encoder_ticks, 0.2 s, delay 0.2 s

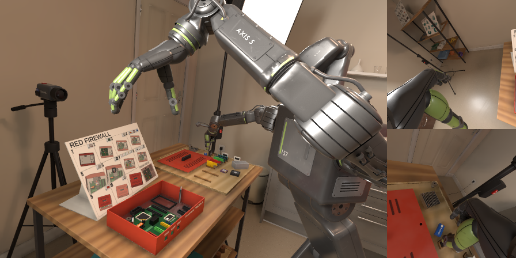R joints 103 116 -120 73 52 -55 76, 110 -819 68, 0 0 -100, -16 -99 0, 26, tips 14 19 125, 15 75 126, 7 44 74, -10 40 66, -22 40 59. L joints 111 23 -70 72 71 -98 45, 578 120 478, 0 0 -100, -100 0 0, 96, tips 15 12 123, 21 -106 124, 4 -106 125, -13 -107 122, -28 -104 102. Torso joints 443. Base. Camera 610 605 568, -26 -93 -25, -97 24 11
3218,3371,677,2874,2636,1427,2908,26,14,19,125,15,75,126,7,44,74,-10,40,66,-22,40,59,3308,2314,1257,2865,2860,932,2554,96,15,12,123,21,-106,124,4,-106,125,-13,-107,122,-28,-104,102,443,0,0,2048

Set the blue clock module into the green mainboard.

3218,3371,676,2879,2633,1425,2913,26,15,19,125,15,75,126,7,43,73,-10,40,65,-21,40,59,3308,2314,1257,2866,2860,932,2554,96,15,12,123,21,-106,124,4,-106,125,-13,-107,122,-28,-104,102,443,0,0,2048
